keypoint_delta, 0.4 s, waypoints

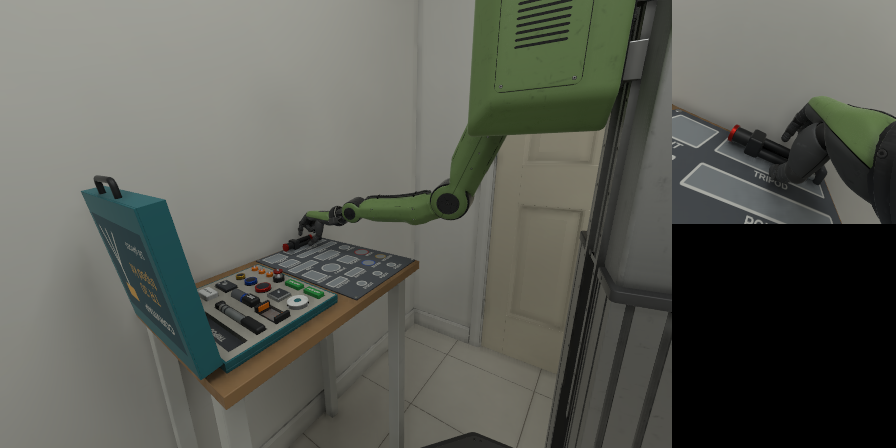R -121 323 994, -49 85 21, -62 -51 60, 25, tips 15 19 124, 16 74 126, 6 44 74, -10 40 66. Base. Camera 1159, -2 27 96, 100 6 0

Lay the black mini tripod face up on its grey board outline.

R475491515538512478539532477t500500500i500500500m500500500r499500500 B500500500
